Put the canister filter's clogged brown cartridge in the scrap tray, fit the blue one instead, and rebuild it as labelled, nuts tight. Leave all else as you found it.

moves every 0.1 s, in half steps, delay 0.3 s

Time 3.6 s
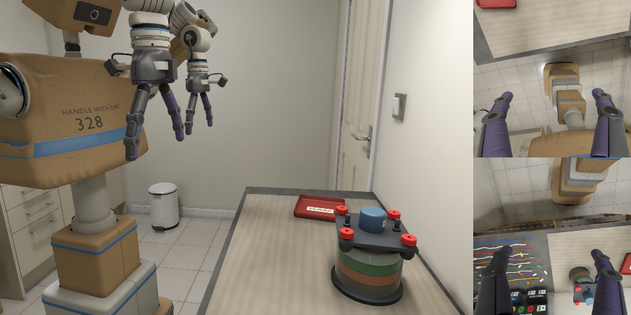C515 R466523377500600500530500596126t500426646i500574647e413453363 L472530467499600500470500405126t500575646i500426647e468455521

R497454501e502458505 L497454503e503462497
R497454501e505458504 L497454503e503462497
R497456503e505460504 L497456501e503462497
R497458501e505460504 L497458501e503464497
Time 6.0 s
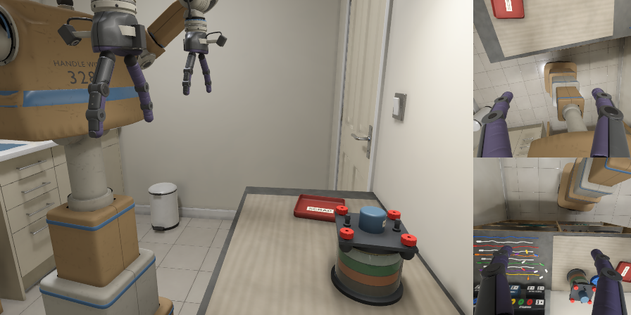C515 R454520362500600500512500599126t500426646i500574647e404435346 L472506467500600500470500405126t500575646i500426647e470432520

R447580442498478499500e464566448
R449580443498478499500e460570451 L499498504
R449580443498478499500e460574458
R456568452498482499500e464560470
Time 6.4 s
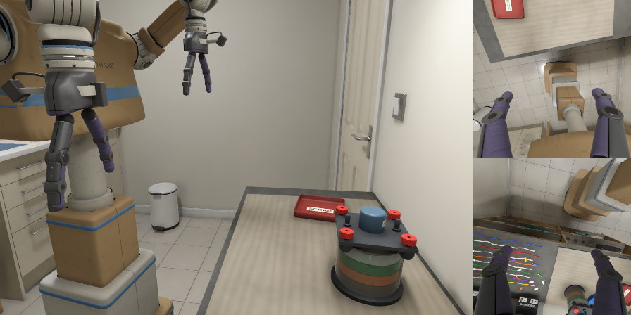C515 R443538349500600501495499600126t500426646i500574647e396447333 L472506467500600500470500405126t500575646i500426647e470432520

R463556461500484500500e470550478
R472542471500488500500e478540485
R480526480498492499500
R490512492
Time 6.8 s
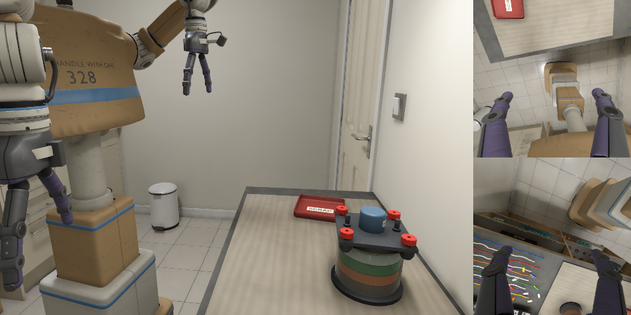C515 R433554338499600501481499598126t500426646i500574647e387461326 L472506467500600500470500405126t500575646i500426647e470432520

R496502500
hold
hold
hold
